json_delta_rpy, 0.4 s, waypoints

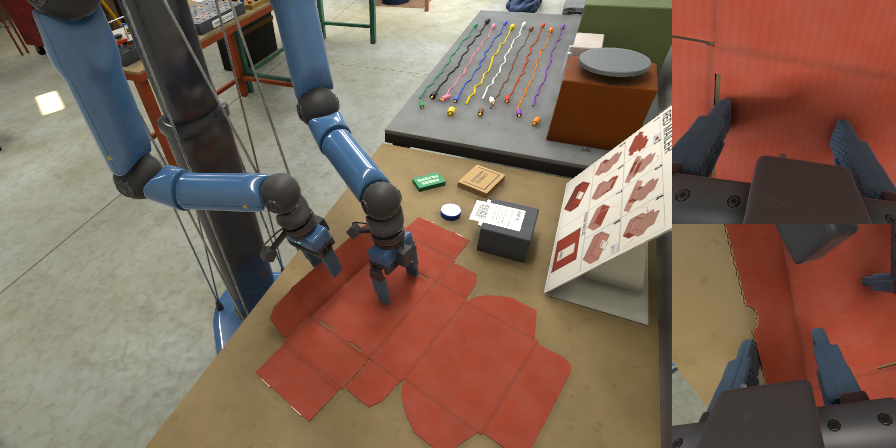R 369 -42 74, 17 22 -96, 98 1 18, 51. L 498 54 17, 20 0 -98, 0 -100 0, 94. Base. Camera 860 -444 763, -55 50 -67, 73 68 -9

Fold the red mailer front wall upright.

{"right": {"position": {"x": 65.7, "y": -6.8, "z": 4.0}, "rotation": {"roll": 0.3, "pitch": -1.6, "yaw": -0.7}, "grip": 0.53}, "left": {"position": {"x": -5.7, "y": 1.8, "z": -16.4}, "rotation": {"roll": 0.3, "pitch": 1.9, "yaw": -0.5}}, "base": {"forward": 0.2, "left": -0.2, "turn_left": 0.0}}
